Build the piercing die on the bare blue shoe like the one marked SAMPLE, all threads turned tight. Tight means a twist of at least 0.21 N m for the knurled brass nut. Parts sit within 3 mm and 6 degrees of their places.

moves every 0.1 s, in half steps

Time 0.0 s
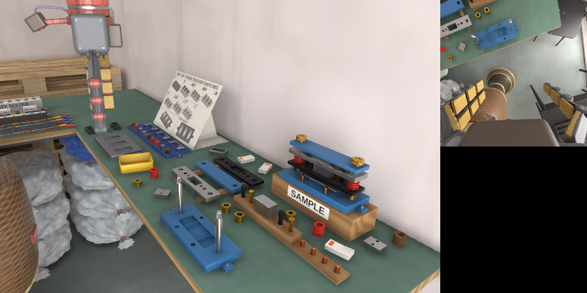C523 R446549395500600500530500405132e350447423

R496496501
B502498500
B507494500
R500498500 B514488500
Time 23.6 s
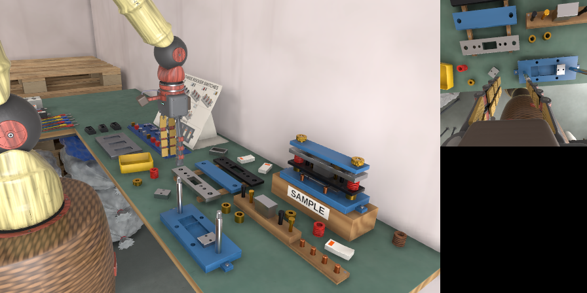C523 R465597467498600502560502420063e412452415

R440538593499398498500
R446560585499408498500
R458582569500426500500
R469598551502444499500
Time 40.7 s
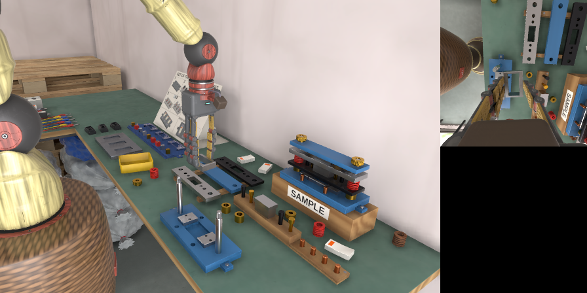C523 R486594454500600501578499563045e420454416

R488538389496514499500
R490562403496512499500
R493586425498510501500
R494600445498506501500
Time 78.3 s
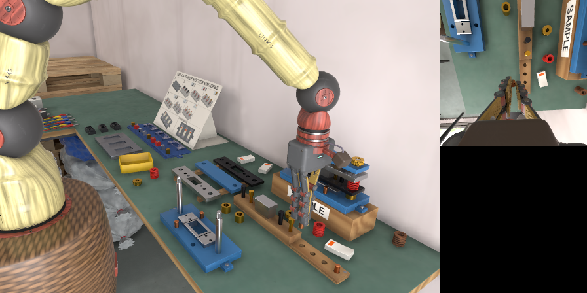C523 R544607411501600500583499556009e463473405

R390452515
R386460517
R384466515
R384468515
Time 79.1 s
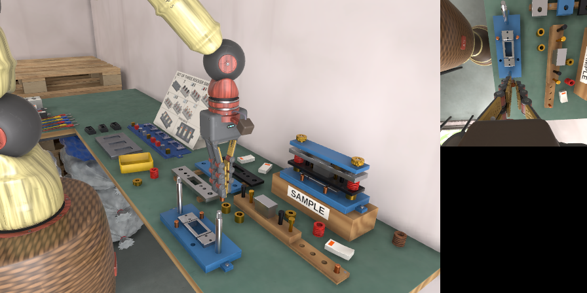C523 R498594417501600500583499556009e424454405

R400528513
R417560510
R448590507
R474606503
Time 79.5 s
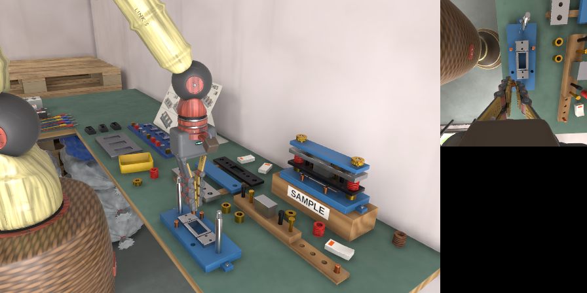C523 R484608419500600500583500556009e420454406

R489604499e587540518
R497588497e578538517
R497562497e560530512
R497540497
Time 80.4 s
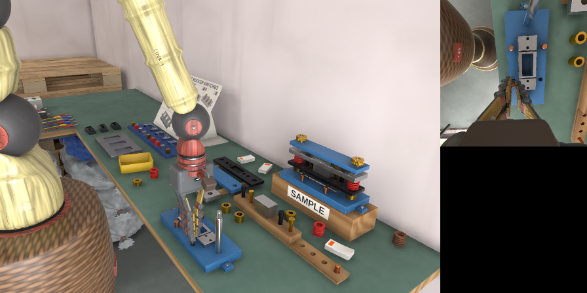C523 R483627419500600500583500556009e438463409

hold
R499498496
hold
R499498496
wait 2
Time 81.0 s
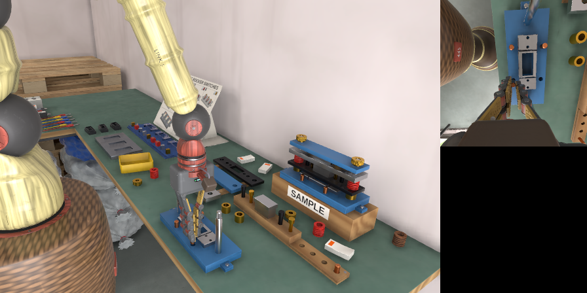C523 R483627419500600500583500556009e438463409

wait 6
R499498498
R499500498
R499502498
R499504498
R498506501
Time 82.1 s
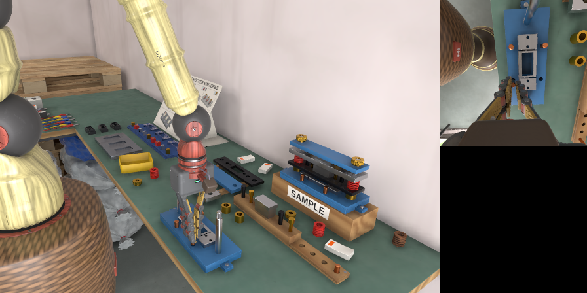C523 R483628419500600500583500556009e439464409

R496508501
R496510501
R498508499
R498508499
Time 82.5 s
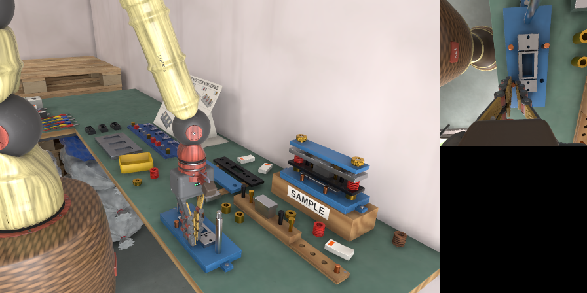C523 R483630419500600500583500556009e441465410

R498506499
hold
hold
R499502498500500500510
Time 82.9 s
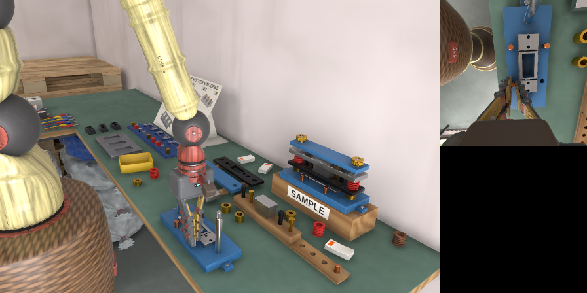C523 R483630419500600500583500556009e441466410

R498498499
hold
R497498497
hold
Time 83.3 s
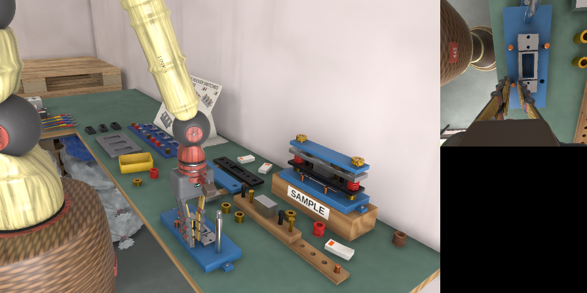C523 R483631419500600500583500556019e441466410

hold
hold
hold
hold
R499476498
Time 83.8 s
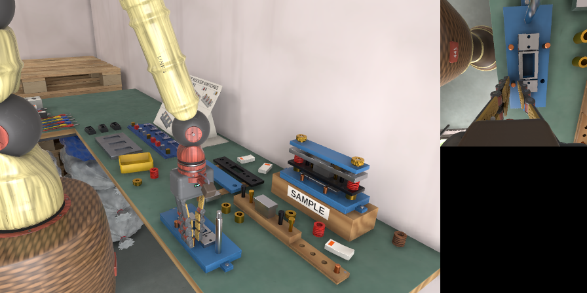C523 R483631419500600500583500556019e441466410

R499452498
R501420498
R503400497500500500509
R515388494
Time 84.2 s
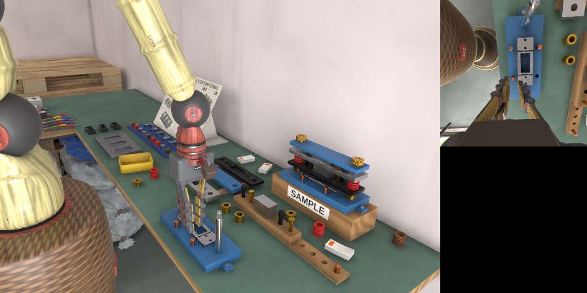C523 R484617419501600500583500556019e429458407

R531388491
R556402486
R578420481
R595450476
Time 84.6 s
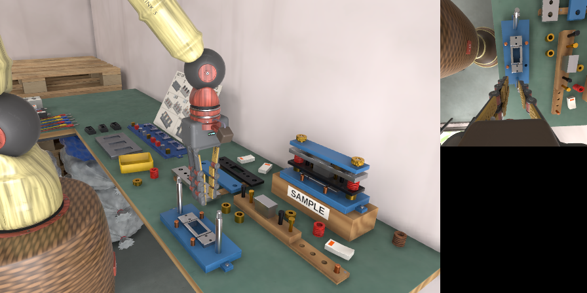C523 R493597417501600500583500556027e422453405

R607476475
R611504472
R611520472
R609530472
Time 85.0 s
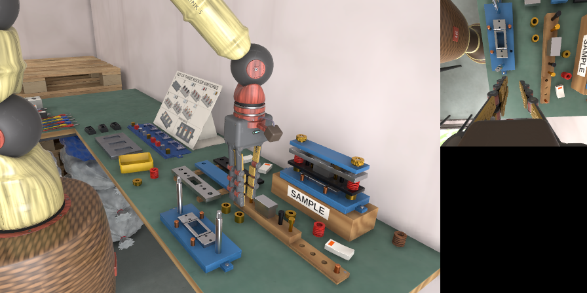C523 R516597412499600500583501556028e438458404

R607536475
R605540475
R603542476
R603542474
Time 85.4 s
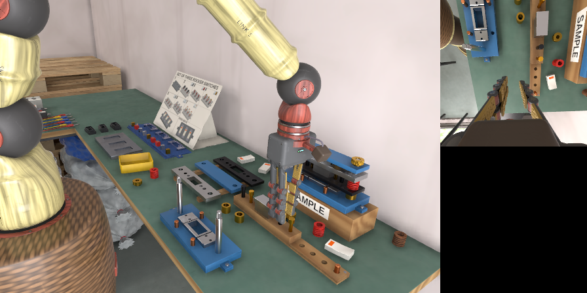C523 R538605407499600500583501556028e457468403

R603546476
R602550477
R596554478
R582554480
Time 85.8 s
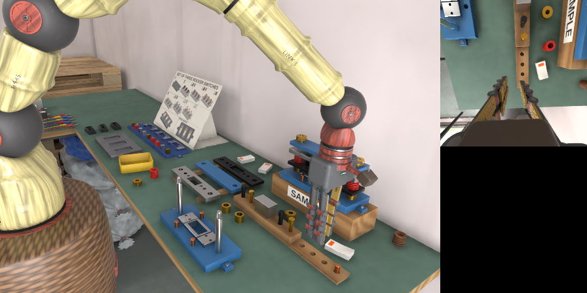C523 R558615403499600500583501556028e474482401

R564554485
R538544493
R516534497
R502518499
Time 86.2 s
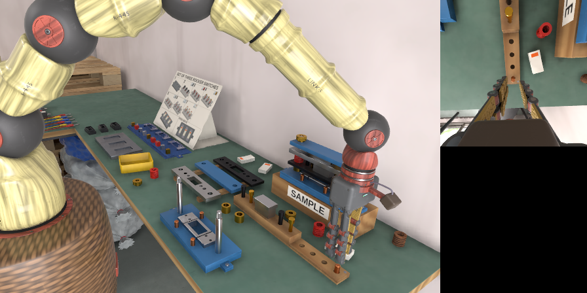C523 R568625401499600500583501556028e483492400

R496506501
hold
hold
hold
hold
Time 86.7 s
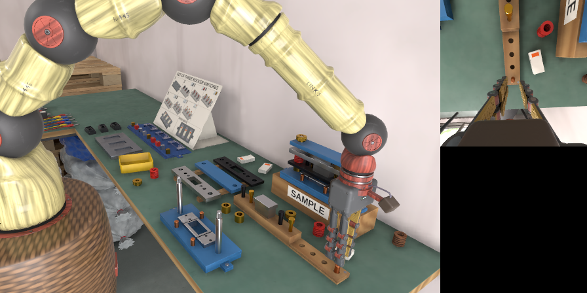C523 R568626401500600500583500556028e483493400

hold
R497496503
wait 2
R496496501
hold
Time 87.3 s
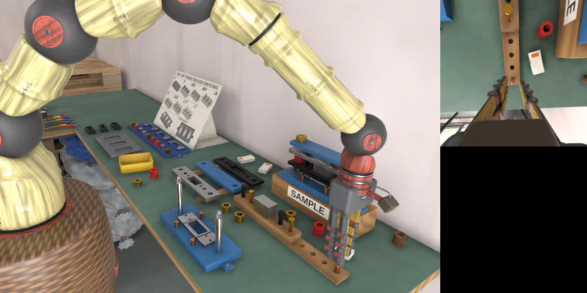C523 R568626401500600500583500556028e483493400

hold
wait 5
R498512499
R499526496
R497534497
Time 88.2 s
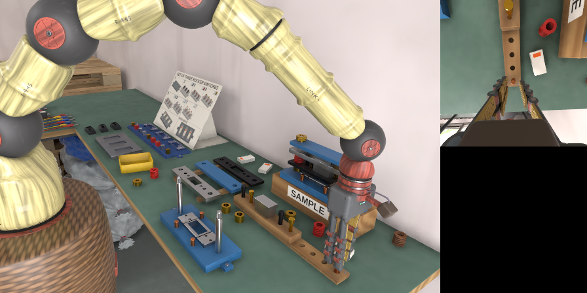C523 R568630401500600500583500556028e484494400

R499526498
R496514499
hold
R498494501
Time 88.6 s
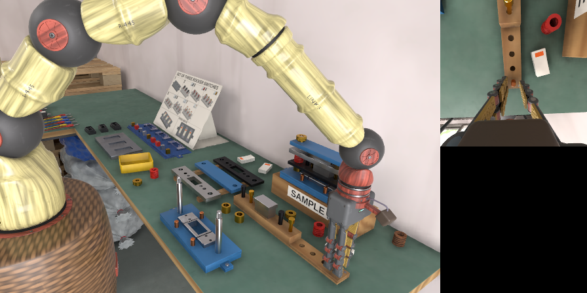C523 R568633400500600500583500556028e485497400

R498496501500500500472
hold
hold
hold
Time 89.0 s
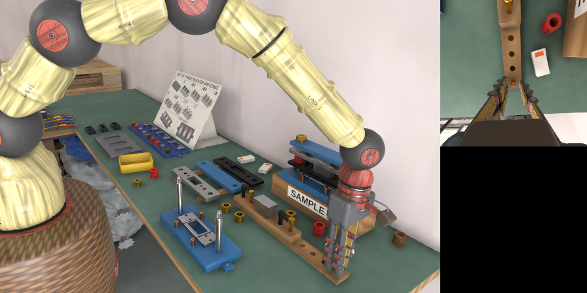C523 R568633400500600500583500556028e486497400

hold
hold
hold
hold
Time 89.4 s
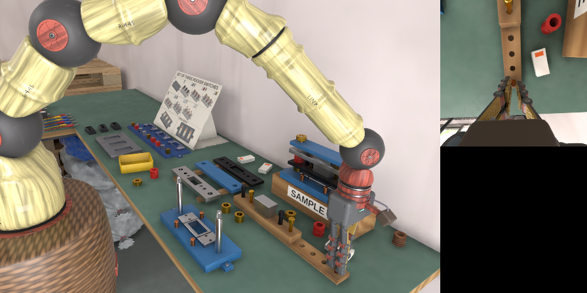C523 R568633400500600500583500556011e486497400

hold
hold
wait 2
R496474501
R491452505
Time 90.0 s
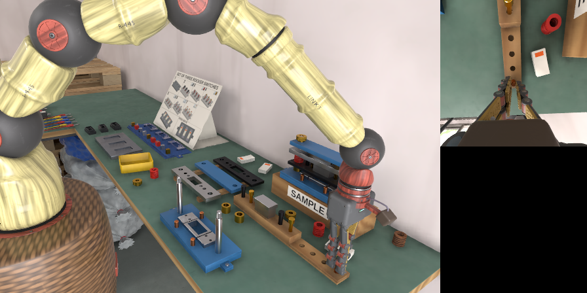C523 R568632400500600500583500556010e485496400

R472428512
R444424523
R421432536
R400452544
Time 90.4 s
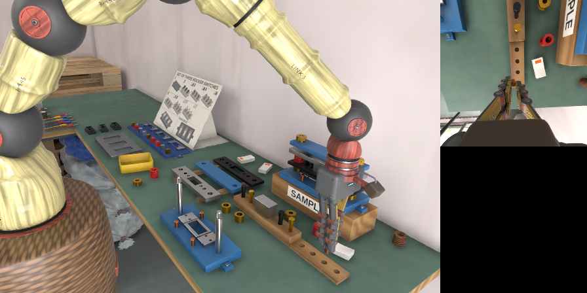C523 R559618404501600500583499556010e475483402

R391472548501500502500
R389482549
R387492550
R387498548
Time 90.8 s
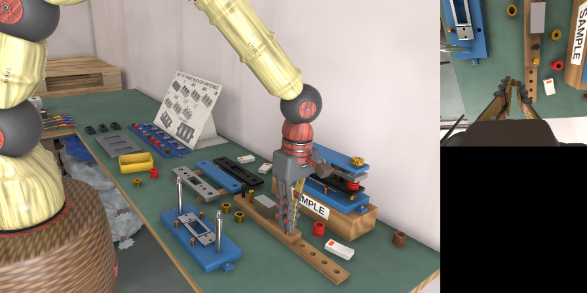C523 R537615414501600500583499556010e460472406

R389502547
R389506549
R389512547
R393520546
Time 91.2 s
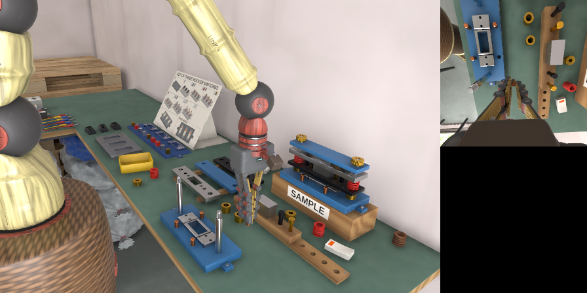C523 R515616423501600500583499556010e448465410

R407534538
R429542529
R459544516
R483534507
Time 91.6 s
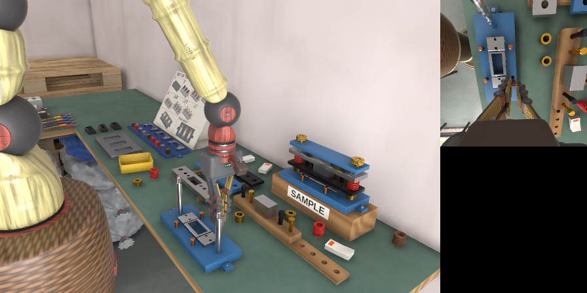C523 R500624430500600499583500556010e445466414

R496520499
hold
R497496497
hold
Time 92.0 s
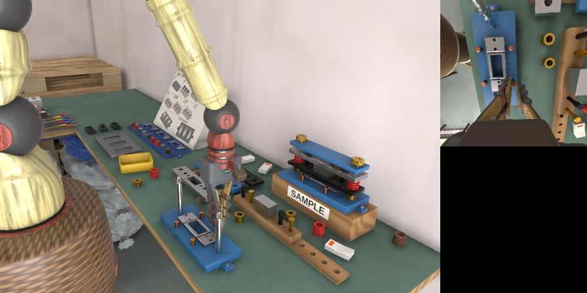C523 R499627430500600500583500556010e447467415

hold
hold
hold
R501498496
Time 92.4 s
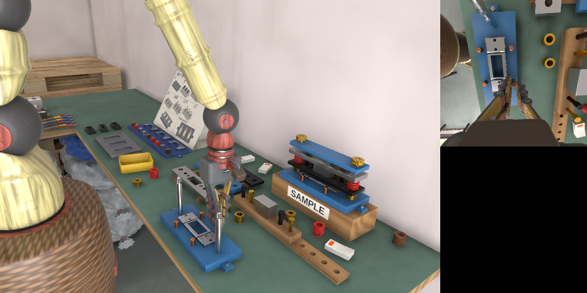C523 R499627430500600500583500556010e447468415

hold
hold
hold
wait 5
R499500496
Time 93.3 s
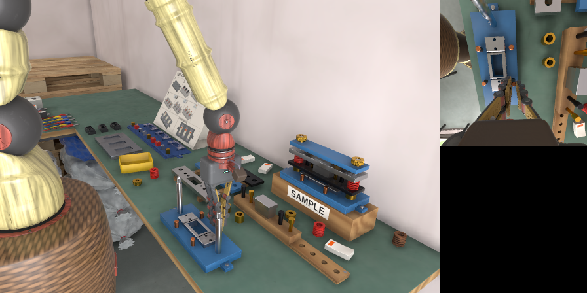C523 R499627430500600500583500556010e447468415

R500502494
R501502496
R499502498
R496506501
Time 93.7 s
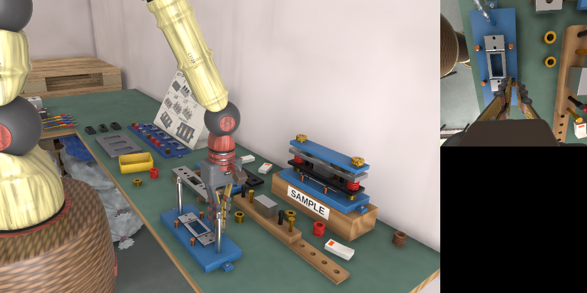C523 R500628429500600500583500556010e448468415

R496508501
R498508501
R499508498
R499508496
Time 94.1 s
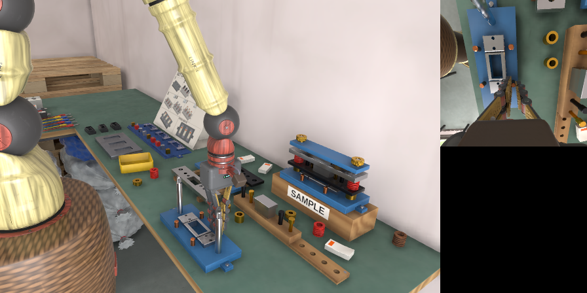C523 R499630430500600500583500556009e449470415

R499506496
hold
hold
R499502496500500500510
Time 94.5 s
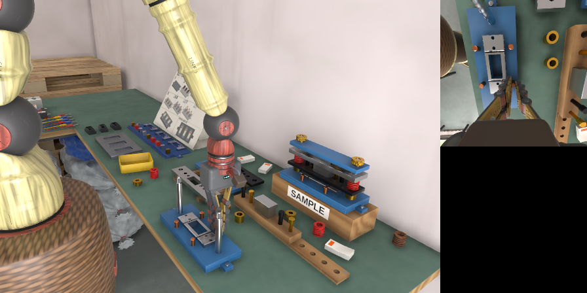C523 R500631430500600500583500556009e450470415

R497498497
hold
hold
hold
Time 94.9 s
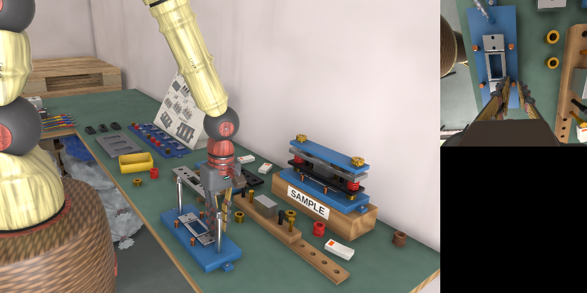C523 R499631429500600500583500556019e450470415

R499496498
hold
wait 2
R499480502500502500500
R499462511500508500526
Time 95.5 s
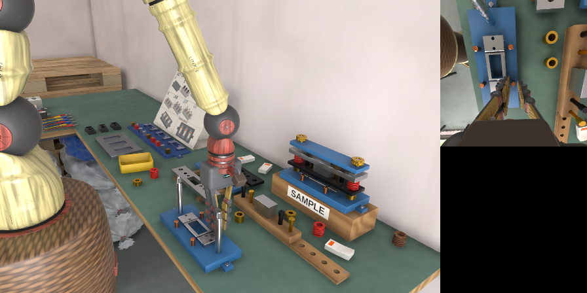C523 R500629430500600500584500555019e449469415

R504448534500524500500
R507448560500540500500
R515460587500554500500
R517476599502562499500
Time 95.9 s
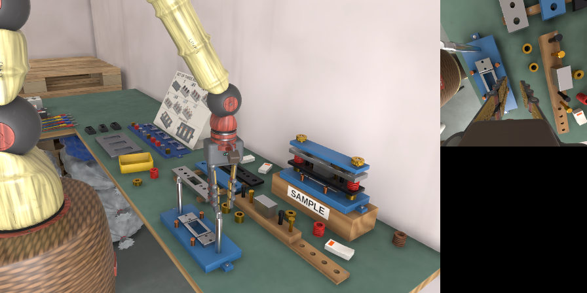C523 R502620444500600499596500528034e444466419

R516494604502564499500
R515504600502564499500
R511522582502554501500
R510534562502540501500
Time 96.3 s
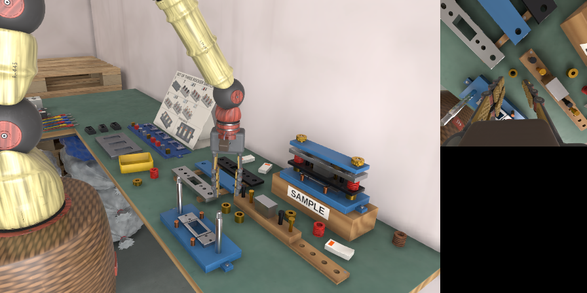C523 R505623463500600499599500487045e447470429

R505536532502522499500
R501528512502510499500
R498514499
hold
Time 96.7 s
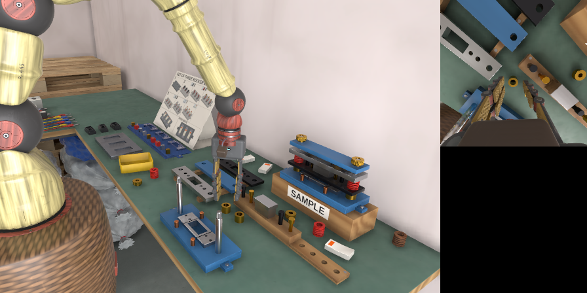C523 R505628466500600499598500480045e451474433

R499500496
hold
hold
R496512495
